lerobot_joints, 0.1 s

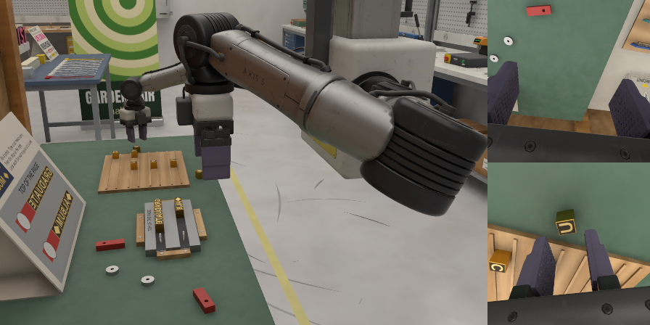R joints 86 66 -104 56 98 -74 -129, 519 -659 59, 0 -1 -100, -88 -47 0, 33. L joints 107 70 -82 125 109 -106 58, 380 330 310, 0 0 -100, 0 100 0, 94. Torso joints 327. Base. Camera 464 1016 551, -18 -92 -34, -98 19 0
{"right_j1.pos": 86.0, "right_j2.pos": 66.5, "right_j3.pos": -104.1, "right_j4.pos": 56.2, "right_j5.pos": 98.4, "right_j6.pos": -74.3, "right_j7.pos": -129.5, "right_grip.pos": 35, "left_j1.pos": 106.9, "left_j2.pos": 70.2, "left_j3.pos": -82.3, "left_j4.pos": 124.6, "left_j5.pos": 108.7, "left_j6.pos": -105.9, "left_j7.pos": 57.5, "left_grip.pos": 100, "t1.pos": 327.1, "forward.pos": 0.0, "left.pos": 0.0, "turn_left.pos": 0.0}

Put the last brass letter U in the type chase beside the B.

{"right_j1.pos": 85.7, "right_j2.pos": 66.3, "right_j3.pos": -104.1, "right_j4.pos": 56.1, "right_j5.pos": 98.4, "right_j6.pos": -74.0, "right_j7.pos": -129.7, "right_grip.pos": 35, "left_j1.pos": 106.9, "left_j2.pos": 70.2, "left_j3.pos": -82.3, "left_j4.pos": 124.6, "left_j5.pos": 108.7, "left_j6.pos": -105.9, "left_j7.pos": 57.5, "left_grip.pos": 100, "t1.pos": 327.1, "forward.pos": 0.0, "left.pos": 0.0, "turn_left.pos": 0.0}
